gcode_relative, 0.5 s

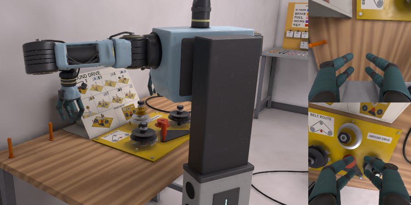R 456 -38 187, 1 1 -100, 67 -74 0, 21, tips 19 -20 131, 19 17 130, -19 18 130, -19 -18 130. L 352 389 152, -1 -1 -100, -86 -51 1, 28, tips 19 22 131, 19 -22 131, -19 -22 131, -19 21 131. Base. Camera -892 616 608, 86 -41 -30, -42 -91 2

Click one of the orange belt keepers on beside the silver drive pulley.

T1 G91 G1 X-7.0 Y-116.0 Z-5.3 A0.0 B0.3 C-0.4 S28.1
T2 G91 G1 X13.0 Y110.9 Z-17.3 A0.1 B-0.1 C9.8 S28.2
